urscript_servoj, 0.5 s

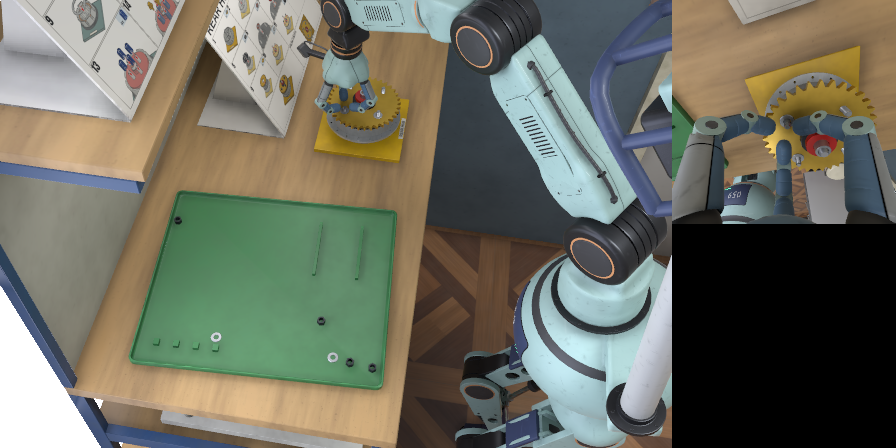R joints 36 36 79 6 59 96, 461 -343 94, 0 0 -100, -71 -70 0, 22, tips 0 -19 132, 16 10 132, -17 9 132. Torso joints 274. Base. Camera 290 795 1255, 9 -59 -81, -98 -17 1
servoj([0.6348, 0.6235, 1.3779, 0.1003, 1.0279, 1.6781])
rq_move(216)
set_thumb([0.000, -0.019, 0.132])
set_index([0.016, 0.010, 0.132])
set_middle([-0.017, 0.009, 0.132])
set_torso([0.274])
set_base([0.000, 0.000, 0.0000])

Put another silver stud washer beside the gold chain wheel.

servoj([0.4882, 0.4442, 1.6632, 0.0860, 0.9080, 1.6162])
rq_move(215)
set_thumb([0.000, -0.018, 0.132])
set_index([0.016, 0.009, 0.132])
set_base([0.000, 0.000, 0.0001])
